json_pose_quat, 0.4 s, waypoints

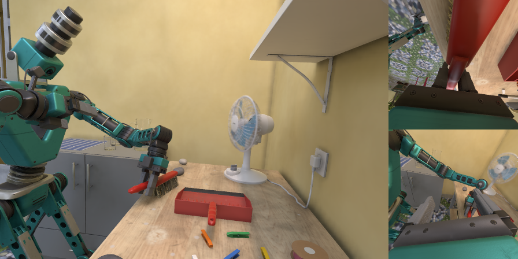R 327 -143 295, 16 95 -27, 91 -4 41, 94. L 499 -38 44, -15 -42 -90, 94 -33 0, 26. Camera 734 -736 371, -11 98 -14, 99 12 6
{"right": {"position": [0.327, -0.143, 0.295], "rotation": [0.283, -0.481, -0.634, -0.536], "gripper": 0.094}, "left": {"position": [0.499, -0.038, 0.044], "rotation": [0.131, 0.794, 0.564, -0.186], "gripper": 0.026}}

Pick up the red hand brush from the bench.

{"right": {"rotation": [0.282, -0.481, -0.634, -0.536]}, "left": {"position": [0.500, -0.038, 0.042], "rotation": [0.129, 0.795, 0.565, -0.182], "gripper": 0.042}}
